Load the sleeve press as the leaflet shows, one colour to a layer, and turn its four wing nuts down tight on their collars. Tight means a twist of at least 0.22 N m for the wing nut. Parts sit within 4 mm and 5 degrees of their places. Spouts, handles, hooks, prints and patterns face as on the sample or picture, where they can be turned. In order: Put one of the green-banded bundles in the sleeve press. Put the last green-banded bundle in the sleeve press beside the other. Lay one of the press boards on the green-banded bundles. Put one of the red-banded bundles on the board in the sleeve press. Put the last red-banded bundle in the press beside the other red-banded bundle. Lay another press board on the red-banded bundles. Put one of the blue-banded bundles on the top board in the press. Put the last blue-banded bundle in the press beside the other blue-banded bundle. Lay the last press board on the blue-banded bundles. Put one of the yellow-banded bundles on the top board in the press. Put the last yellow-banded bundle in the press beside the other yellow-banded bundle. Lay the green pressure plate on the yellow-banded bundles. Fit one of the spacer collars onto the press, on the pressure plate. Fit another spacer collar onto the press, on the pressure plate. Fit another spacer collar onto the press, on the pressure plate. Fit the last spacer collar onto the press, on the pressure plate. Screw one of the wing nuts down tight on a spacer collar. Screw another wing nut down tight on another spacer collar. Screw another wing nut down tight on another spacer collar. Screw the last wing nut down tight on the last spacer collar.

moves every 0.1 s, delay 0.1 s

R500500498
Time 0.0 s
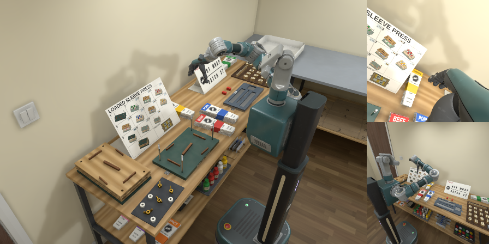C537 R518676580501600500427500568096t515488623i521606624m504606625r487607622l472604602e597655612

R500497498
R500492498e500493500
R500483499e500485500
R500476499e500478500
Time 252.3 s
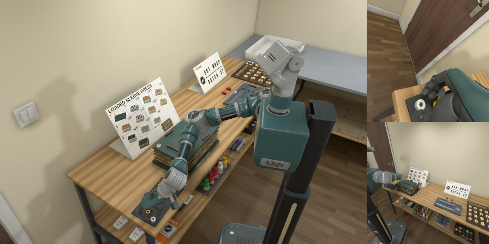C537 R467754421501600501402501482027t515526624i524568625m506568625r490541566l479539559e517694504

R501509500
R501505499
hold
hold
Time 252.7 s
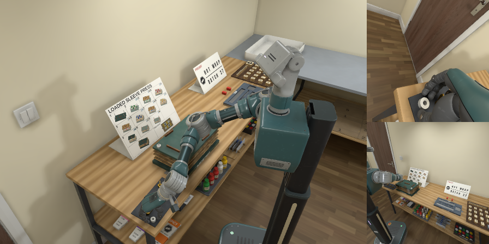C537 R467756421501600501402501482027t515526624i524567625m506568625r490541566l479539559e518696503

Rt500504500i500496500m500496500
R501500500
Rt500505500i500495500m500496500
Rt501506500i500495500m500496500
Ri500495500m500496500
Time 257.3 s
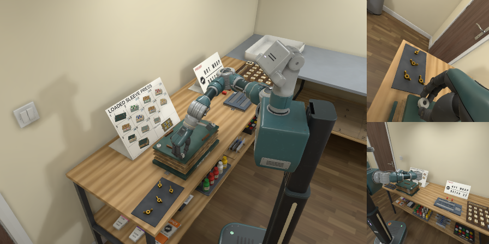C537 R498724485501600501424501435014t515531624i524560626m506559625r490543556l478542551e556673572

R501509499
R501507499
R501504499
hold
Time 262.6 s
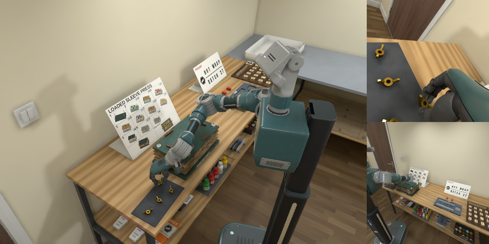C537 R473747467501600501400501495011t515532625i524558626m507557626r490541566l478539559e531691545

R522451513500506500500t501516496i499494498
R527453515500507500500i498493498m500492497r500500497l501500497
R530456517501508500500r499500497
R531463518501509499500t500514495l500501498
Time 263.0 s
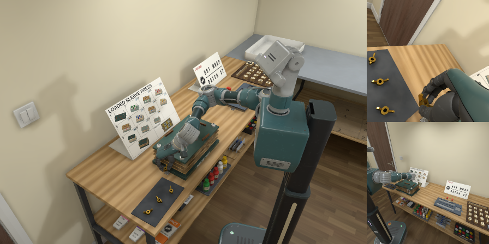C537 R482728473500600500400500504009t515534625i524558626m506557626r491541562l479539556e533682552

R529471517500509499500r500500497l500500498
R523481513500507499500
R515488508501504500500r500501497l500501498
R507495503
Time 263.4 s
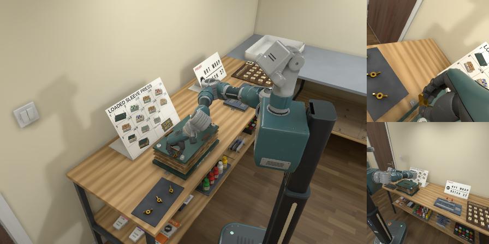C537 R492717480500600500401500515009t516534625i523558626m507557626r490540559l479539553e535678556

R503499500500501500500t499510497i499495498m499494497r500501498
R501500499r500501498l500501499
R501500499500500499500
Rr499501499l500501499
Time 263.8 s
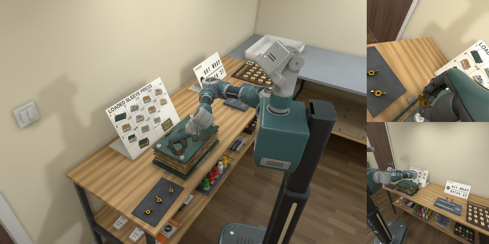C537 R493717480500600500401500516009t515533625i523558625m506557626r490542557l478541552e536678556

hold
hold
B499496500
B496489500
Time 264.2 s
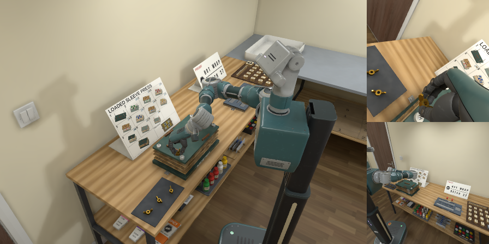C537 R493717481501600500401501516009t515533625i523558625m506557626r490542556l478542551e536678557

B493479500
B490471499
B487463499
B485457499
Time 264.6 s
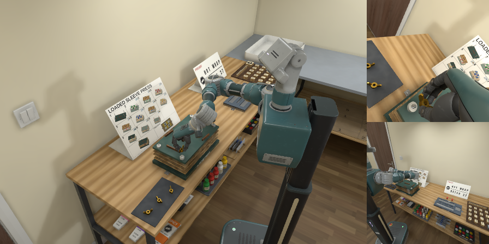C537 R500717490501600501401501516009t515533625i523558625m506557626r490542556l478542551e542678566

R501499499t498510497 B483452500
B482448500
B481445500
B481443499
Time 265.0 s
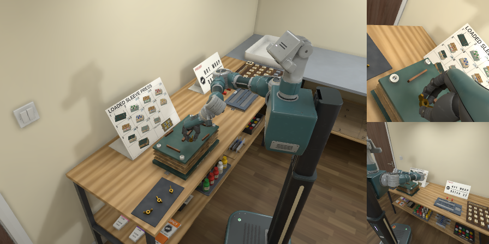C537 R512717509501600500401501516009t514533625i523558625m506557626r490542556l478542551e554678585

B480443499
B480444499
B481447500
B483450499
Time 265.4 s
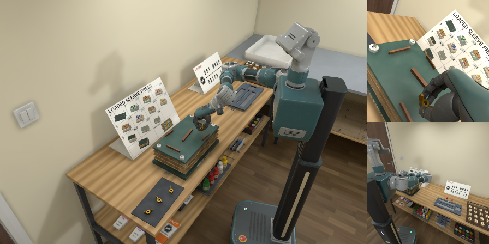C537 R526717530501600500401501516009t514533625i523558625m506557626r490542556l478542551e568678605

B485455499
B486460499
B489467500
B491475500
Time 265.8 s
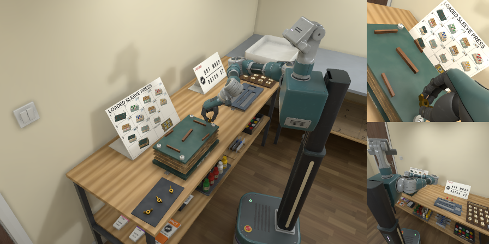C537 R535717545501600500401501516009t514533625i523558625m506557626r490542556l478542551e578678620

B494484500
B497492500
hold
hold
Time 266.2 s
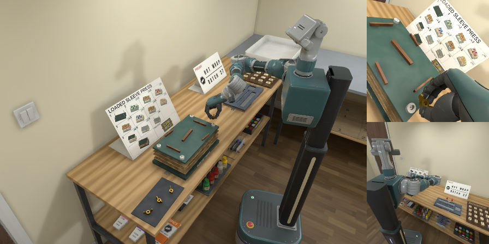C537 R538717548501600500401501516009t514533625i523558625m506557626r490542556l478542551e580678624

hold
hold
hold
hold
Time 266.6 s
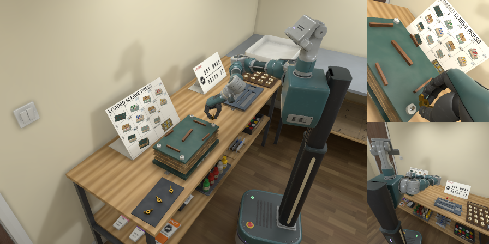C537 R538717548501600500401501516009t514533625i523558625m506557626r490542556l478542551e581678624

hold
hold
R503505496500500501500
R504510493500500502500
R505513492
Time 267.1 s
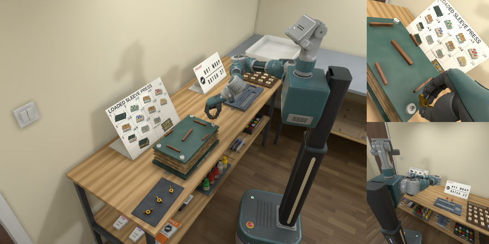C537 R538718548500600500401500516009t514533625i523558625m506557626r490542556l478542551e581679624

R503512494
R502510497501500501500
R501507498
R501505499
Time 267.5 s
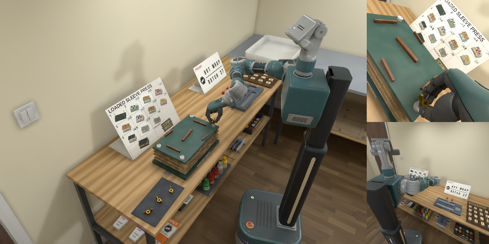C537 R539723546499600501401498516009t514533625i523558625m506557626r490542556l478542551e580682623

R501505499
hold
hold
Rt499511497i499494498
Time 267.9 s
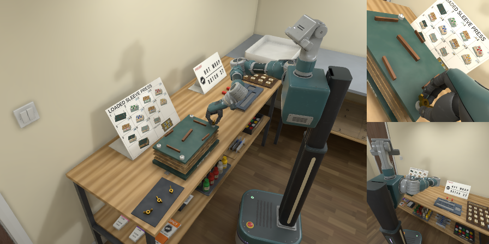C537 R539724546498600501401498516009t514533625i524557625m506556625r490542556l478542551e581682623

Rt499513497i499493498m500493497
Rt499510497i499495498m500495497
R501500498t500503499i500499499m500498499
R501499497500500499500t500499500i500501500m500501500
R499498495t500499500i500502500m500501500
R497498492500501499500t500498500i500502500m500502500
R492498489t500498500i500503500m500502500
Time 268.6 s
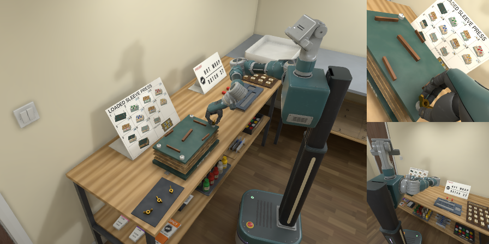C537 R539724545500600501401500517014t514530625i524559625m506559626r490542556l478542551e579682621

R487498488500500499500t501496499i500506500m500507499r500499501l500499501
R482498492t501491499i500511501m500512500r501497503
R479499499t501490499i500512500m500513500r500498506l501498505
R479500508500501500500l501499504
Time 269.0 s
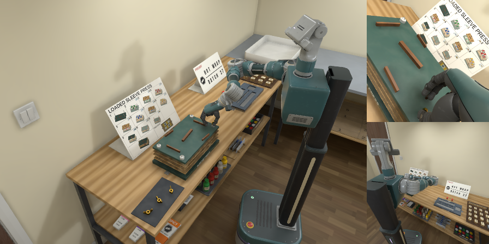C537 R532723542501600501401501517037t514519625i524570626m506571625r490540559l478540553e576681618

R482500515t501499500r500500503
R490500520r500500502l500500502
R500499522t499505500r500500502
R511499519t498506499r500500502l500500502
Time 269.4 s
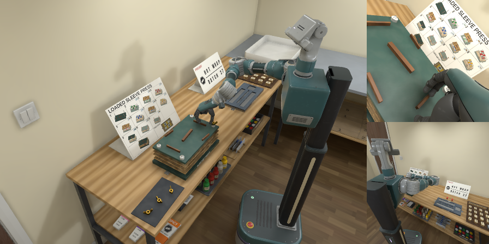C537 R527723549501600501402501518043t519517625i524574625m506574625r490540563l478540557e580680622

R520500514t495504499r500500502
R524501504r500500502l500500502
R524501494500501500500t495499500
R519500483t497497501l501500501
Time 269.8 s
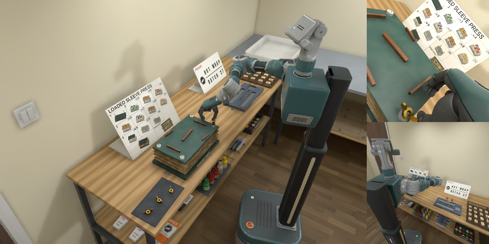C537 R535723553501600501402501519036t514523623i524574625m506574625r490540566l478540559e584680626

R511500477t499496501
R501500476t501496501
R492500478t503496501
R484500485
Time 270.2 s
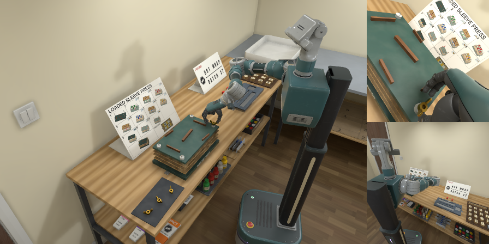C537 R537724544501600501402501519040t510519624i524574625m506574625r490540566l479540559e578682620

R478500492t505498500e493502491
R478500503t506501500
R481500512500501501500
R490500520t504506499
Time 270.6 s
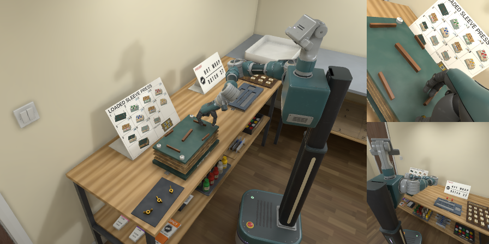C537 R528724544501600501402501519046t516513625i524574625m506574625r490540566l479540559e577681618

R498499522t501507499
R509499521t499507499
R517500516t496506499
R523501507t495504500
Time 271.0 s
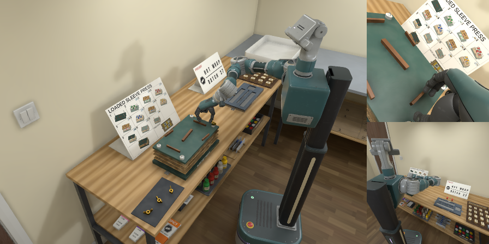C537 R530723552500600500402500520037t521522624i524574625m506574625r490540566l479540559e583680625

R524501497501501499500t494500500
R521501486t495497501
R514500479500500500500t497495501
R504500476t499494501
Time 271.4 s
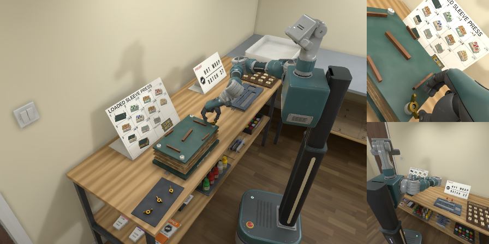C537 R538724549501600501402500521035t513524624i524574625m506574625r490540566l479540559e582682624

R495500476500500500500t501494501
R486500482t502494501
R480500489t504496500
R478499500t505499500
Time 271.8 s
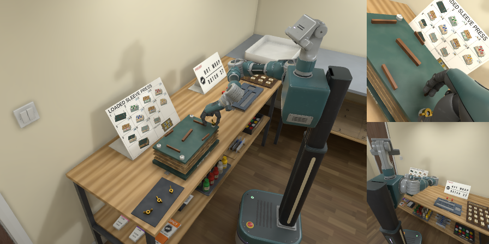C537 R533724542501600501402501520044t511515625i524574625m506574625r490540566l479540559e576682617

R480500510500501500500t505503500
R487500518t504506500
R495500522t502508500
R505499521t500508499
